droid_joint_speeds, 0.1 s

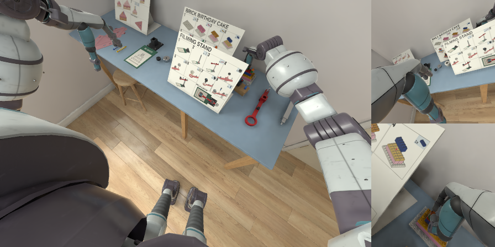R joints 76 26 -58 67 35 -56 41, 944 -142 77, 5 9 -100, 100 -1 5, 2, tips 24 41 132, 27 71 135, 9 56 79. L joints 16 57 30 136 62 -96 24, 491 449 346, 0 0 -100, -100 0 0, 119, tips 21 14 152, 30 -130 154, 6 -130 154. Torso joints 495. Base. Camera 161 19 678, 39 13 -91, 31 -95 0

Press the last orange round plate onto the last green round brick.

[0.00, 0.03, 0.01, 0.06, 0.00, -0.03, 0.01, 1.00, 0.000, 0.000, 0.000, 0.000, 0.000, 0.000, 0.000, 0.000, 0.000, -0.01, -0.01, 0.02, 0.01, 0.00, -0.01, 0.00, 0.00, 0.000, 0.000, 0.000, 0.000, 0.000, 0.000, 0.000, 0.000, 0.000, 0.000, 0.000, 0.000, 0.00]
